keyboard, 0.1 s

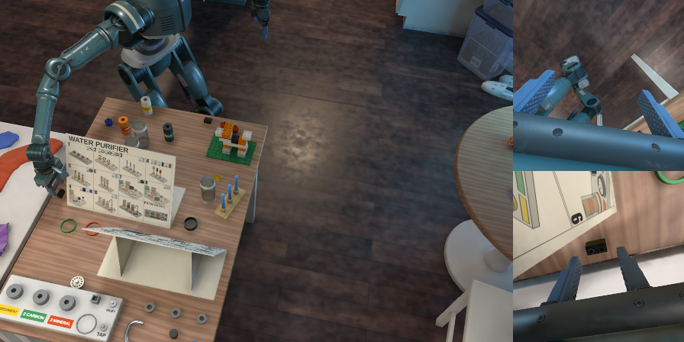R -699 1508 993, 0 100 0, -23 0 -97, 48. L 65 1325 1738, 0 100 0, 31 0 -95, 110. Base. Camera 1567, 3 81 59, 100 -4 0

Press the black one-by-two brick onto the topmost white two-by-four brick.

-
